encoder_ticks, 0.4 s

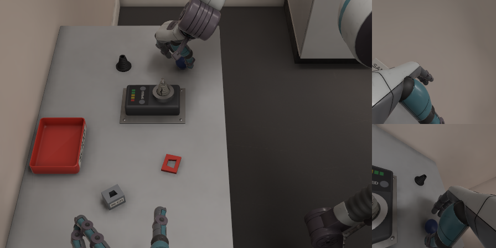R joints -2 106 0 132 -132 83 -72, 473 -525 50, -24 -14 -96, 60 -80 -3, 58, tips 21 18 153, 30 95 155, 6 97 154. L joints 37 22 -1 122 75 -43 41, 677 99 271, 15 -99 -6, -96 -13 -25, 119, tips 21 13 152, 30 -130 154, 6 -130 154. Torso joints 435. Camera 639 527 1050, -11 -62 -78, -98 18 0
2022,3250,2048,3549,543,2987,1224,58,21,18,153,30,95,155,6,97,154,2472,2294,2036,3439,2903,1561,2518,119,21,13,152,30,-130,154,6,-130,154,435

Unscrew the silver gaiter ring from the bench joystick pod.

2158,3297,2008,3581,641,2997,1262,65,21,15,153,30,100,155,6,100,155,2471,2294,2035,3438,2902,1561,2517,119,21,13,152,30,-130,154,6,-130,154,436
